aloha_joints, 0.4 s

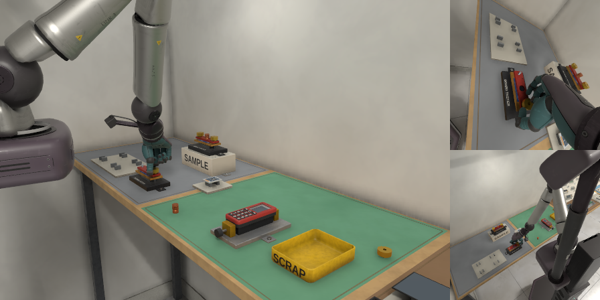R joints 14 53 38 126 -7 -13 -51, 377 217 42, -2 -1 -100, 43 90 -1, 19, tips 17 23 106, 17 71 107, 7 44 74, -10 41 65, -21 39 59. Torso joints 777. Base. Camera 113 -811 379, 42 87 -25, 90 -44 -1
[0.239, 0.922, 0.657, 2.200, -0.125, -0.223, -0.892, 0.20, 0.017, 0.023, 0.106, 0.017, 0.071, 0.107, 0.007, 0.044, 0.074, -0.010, 0.041, 0.065, -0.021, 0.039, 0.059, 0.777, 0.000, 0.000, 0.000]

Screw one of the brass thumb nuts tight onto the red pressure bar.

[0.442, 1.234, 0.989, 1.848, -0.524, 0.679, -1.473, 0.20, 0.017, 0.023, 0.106, 0.017, 0.071, 0.107, 0.007, 0.044, 0.075, -0.010, 0.041, 0.065, -0.022, 0.039, 0.059, 0.776, 0.000, 0.000, 0.000]
